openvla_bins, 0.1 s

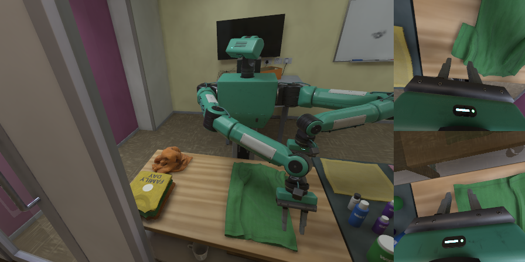R 313 316 602, -6 100 5, -96 -7 28, 40. L 444 156 833, -1 87 49, -96 -14 24, 40. Base. Camera 1458, -7 -88 -48

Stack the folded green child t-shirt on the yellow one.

129 131 129 129 128 129 94 129 131 130 128 128 128 93 128 128 128
